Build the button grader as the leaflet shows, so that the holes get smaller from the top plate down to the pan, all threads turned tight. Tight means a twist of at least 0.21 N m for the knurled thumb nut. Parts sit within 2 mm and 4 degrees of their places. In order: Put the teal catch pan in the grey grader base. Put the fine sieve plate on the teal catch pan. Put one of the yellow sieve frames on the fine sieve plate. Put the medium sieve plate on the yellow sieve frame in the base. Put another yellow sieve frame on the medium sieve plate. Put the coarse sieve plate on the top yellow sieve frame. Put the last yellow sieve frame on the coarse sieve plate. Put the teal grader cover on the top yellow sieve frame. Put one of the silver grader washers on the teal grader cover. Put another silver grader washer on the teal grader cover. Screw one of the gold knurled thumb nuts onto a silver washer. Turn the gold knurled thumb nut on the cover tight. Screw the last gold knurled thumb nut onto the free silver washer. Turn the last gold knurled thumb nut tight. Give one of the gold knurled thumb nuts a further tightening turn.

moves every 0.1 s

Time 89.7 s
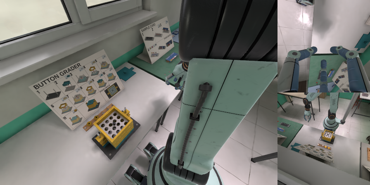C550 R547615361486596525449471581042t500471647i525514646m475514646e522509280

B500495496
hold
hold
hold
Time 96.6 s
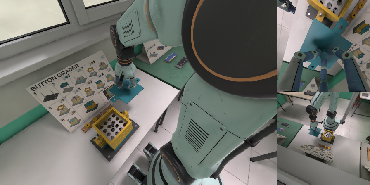C550 R481604342495600506422492562019t500484645i516510646m485509645e526508271

R478494450
R477496450
R477499450
R479502452
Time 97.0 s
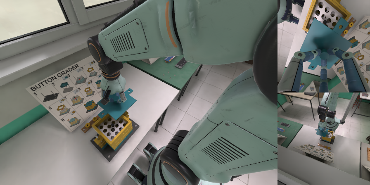C550 R472602321495600506422492562019t500484645i516510646m485509645e536507265

R483507457
R488511464
R494513477
R498512488
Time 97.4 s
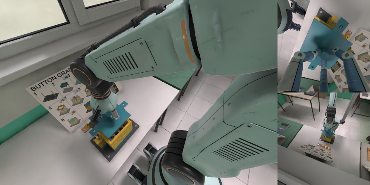C550 R467607305494600506422492562019t500484645i516510646m485509645e541508267

R500507495
hold
hold
hold
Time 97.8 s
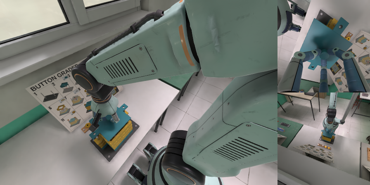C550 R467609304494600505422492562019t500484645i516510646m485509645e541508268

R500502499t500528483i465479470
R500504499499499500500
R501504499
R501503500500499500500
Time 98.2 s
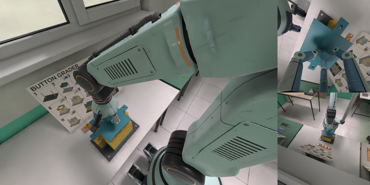C550 R467610304494600504421493561019t500484646i516510646m485509645e540508268

R500503500
R500504500
R500506500
R500508500
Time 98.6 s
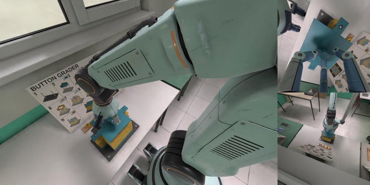C550 R467613304494600504421493561019t500484646i516510646m485509645e539508268

R500508500
R500507500
hold
hold
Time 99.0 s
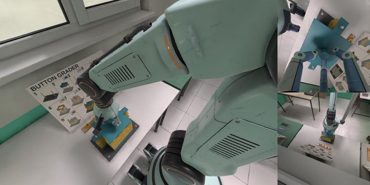C550 R467615304494600504421493561019t500484646i516510646m485509645e537508269

hold
R500502500
R500504500
R500505500
R500504500
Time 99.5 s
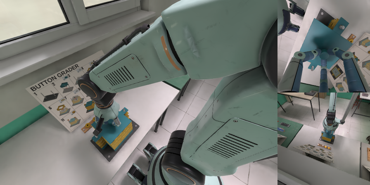C550 R467617304494600504421493561019t500484646i516510646m485509645e537508270

R500502500
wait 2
Rt500515493i480488488m520489489
Rt500501500i499500500m501500500
Rt500498500i502501500m498501500
R500501500t500496500i503502500m497502500
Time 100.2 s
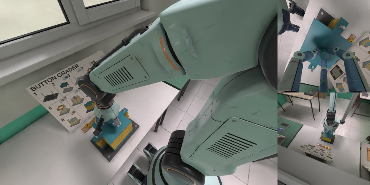C550 R467617304494600504421492561024t500481646i518511646m482510646e536508270

Rt500493500i505503500m494503500
Rt500491500i506503500m493504500
Rt500494500i504502500m496502500
Rt500498500
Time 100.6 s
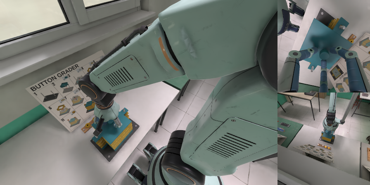C550 R467618304494600504421493561038t500473646i523514646m477514646e536508270

hold
hold
R500488500
R500478500
R500484500
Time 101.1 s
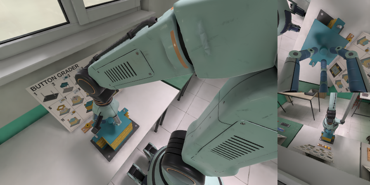C550 R467612304494600504421492561038t500473646i524514646m477513646e539508268

R500495500
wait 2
Rt500499501m500500501
Rt500492503i507503503m493504503
Rt500474505i522512505m478513505
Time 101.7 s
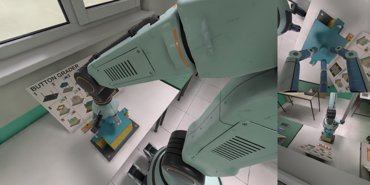C550 R467611304494600504421493561041t500471647i525514647m475514647e540508268

Rt500457502i537521502m463521502
Rt500457498i539523498m461523498
Ri528516495m472516495
Rt500484496
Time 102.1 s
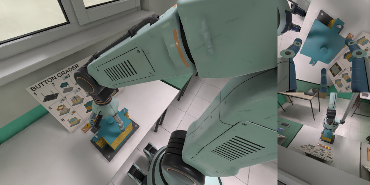C550 R467611304494600504421493561136t500424649i566538649m434538649e540508268

Ri505503498
hold
R500499500500501500500t500506500i495497500m505497500
R497496503500506500500t500513500i490494500m510494500
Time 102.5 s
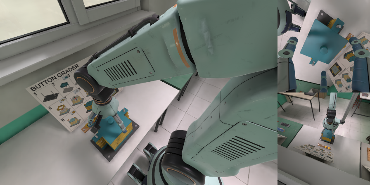C550 R467611304494600504421493561142t500418647i569540647m431540647e540508268

R494494506500510499500t500512500i490495500m510494500
R493495508499511499500t500510499i491495499m509495499
R492497510499510500500t500506500i491495500m510495500
R491499510500509500500t500505500i491494500m510494500
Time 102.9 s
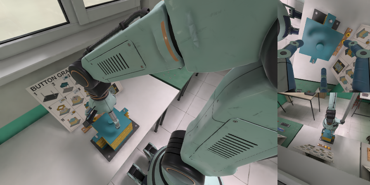C550 R464609307495600504432494573115t500433647i556533647m444532647e536508270

R491499510500508499500t500506500i490494500m511494500
R491500509500507499500t500507500i490494500m510494500
R491500510500507500500t500508500i490495500m510494500
R491500510500507500500t500508500i490494499m510494497
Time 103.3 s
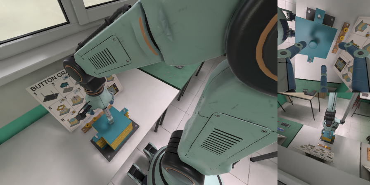C550 R460609311497600504440495580091t500441647i545526647m456525647e531508272

R492500510500507500500t500508500i490494495m510494494
R491502510500507500500t500509500i490494491m510494490
R491502509500507500500t500509500i488493487m511494489
R491502509500507500500t500511495i490494490m510494492
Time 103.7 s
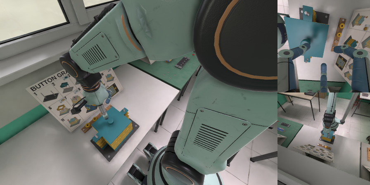C550 R456609316498600504450495586063t500452647i531518638m470517637e525508275

R492503509500507500500t500512491i491495495m509495496
R492503509500506500500t500512488i491495498m508495498
R492504510500506500500t500513490i495497499m505497499
R492505510499507500500i495497500m505497500
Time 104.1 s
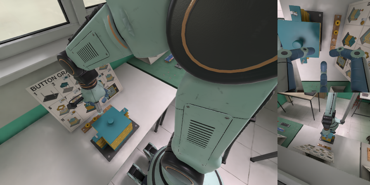C550 R453611320498600504458496591037t500468635i521512632m480512633e520509278

R492505509499507500500t500507498i496498500m504498500
R492505508500506500500t500505499
R492506508500506500500t500505500
R493507508500507500500t500506500
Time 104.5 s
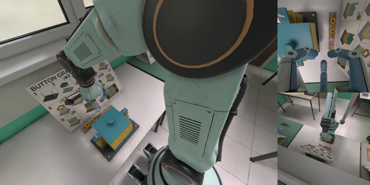C550 R449613323499600503468497595026t500476632i517510632m483510633e515511281

R493508508500507500500t500504499i497498498m503498498
R493509508500506500500t500503500i499500500m500499500
R494509507500506500500t500502499i496498498m504498498
R494509506500506500500t500499501i501500501m499501501
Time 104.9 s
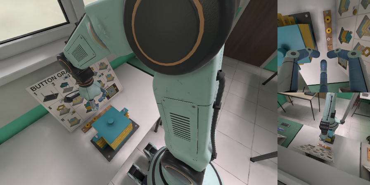C550 R446617327499600503478497597020t500481632i515509632m485508632e510513285

R495510506500506500500t500500501
R495511506500506500500i502501501
R495511505500506501500t500501500
R496511504500506501500
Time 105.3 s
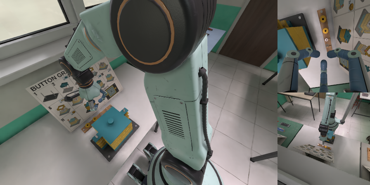C550 R444622329499600502487498599022t500480633i516509632m484509633e506515287

R497512503500506500500
R497512504500506500500
R497512503499506500500
R498513502499505500500
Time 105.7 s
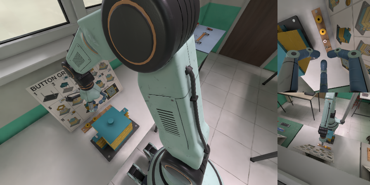C550 R442627331500600501496498600022t500481633i516509632m484509633e503517290

R498513502500505500500
R499513502500506500500
R499513502500505500500
R499512502500505500500
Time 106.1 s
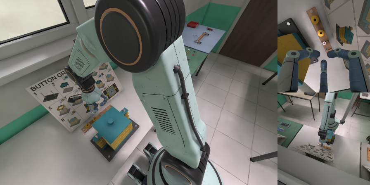C550 R441633332500600501504499600022t500481633i516509632m484509633e499519293

R499513501500505500500
R499513500500505500500
R499513500500505501500
R500513500500504501500
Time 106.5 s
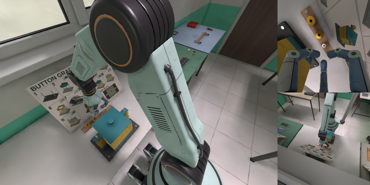C550 R441639332500600501512499599022t500481633i516509632m484509633e496521295

R500512500500502500500
R500513500
R500513500
R501513500
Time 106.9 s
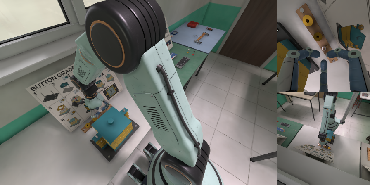C550 R441644332500600501514499599022t500481633i516509632m484509633e494523297

R500512500
R500507500
hold
R500500500
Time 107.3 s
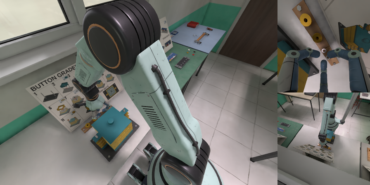C550 R441648332500600501514499599022t500481633i516509632m484509633e492524298

hold
R500502500
R500509501499500499500
R500517502498500498500
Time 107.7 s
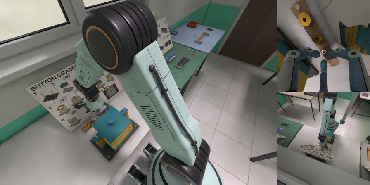C550 R441650332501600500514500599022t500481633i516509632m484509633e491525299

R500517501
R500513500
R501507499
R500502500
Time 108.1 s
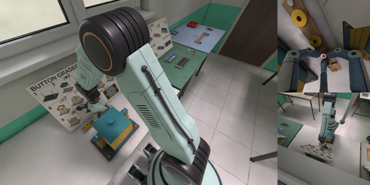C550 R441655332501600499514501599021t500481633i516509632m484509633e488528301

hold
Rt500505500i497498501m504497500
Ri497498501
Rt500505500i497498501m504497500
Rt500504500i496498501m505498500
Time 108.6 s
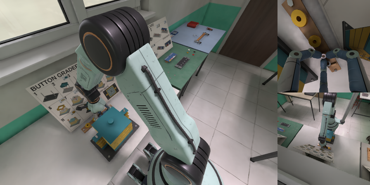C550 R441655332501600499514501599012t500486633i513507632m488507633e488528301

Rt500504500i496498501m505498500
Rt500505500i496498501m502499500
Rt500501499i499500500m502499499
Rt500503497i497498497m505497496
Ri496497496m506496495
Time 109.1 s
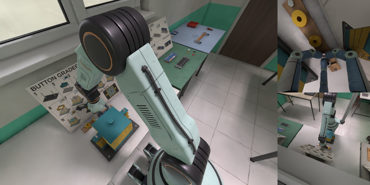C550 R441655332501600499514501599010t500487633i511507633m489507634e488528301

hold
hold
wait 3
R500495500
R500488499
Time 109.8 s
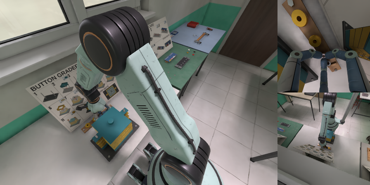C550 R441654332502600499514501599009t500487633i511506632m490507633e488528301

R500479499
R501472498
R502463494
R503456489
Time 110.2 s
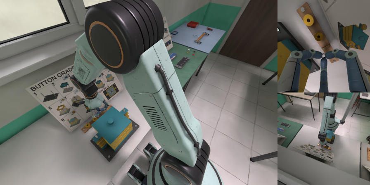C550 R441642331501600499514501599009t500487633i511506632m490506633e495522296

R505455482500500500500m504496497
R507457475
R508461469500500500500
R509467464
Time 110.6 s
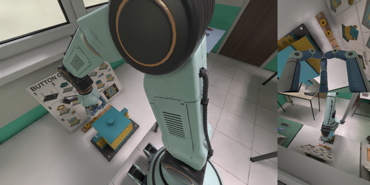C550 R444623321501600500514500599009t500487633i511506632m490506633e508514285

R510472460
R511477457500500500500
R512483454
R512489454
